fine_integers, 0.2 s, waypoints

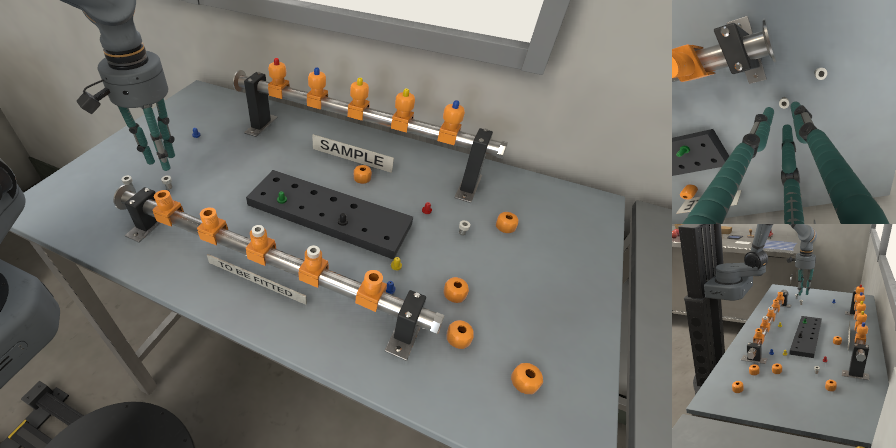R 478 -1 78, 0 0 -100, -47 88 0, 32. Base. Camera -5 -618 600, 64 30 -71, 43 -90 1
47800,-92,7782,7554,-30472,-69,3215,0,0,0

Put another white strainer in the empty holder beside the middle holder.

47847,-137,6814,7586,-30546,-99,3216,1,1,0
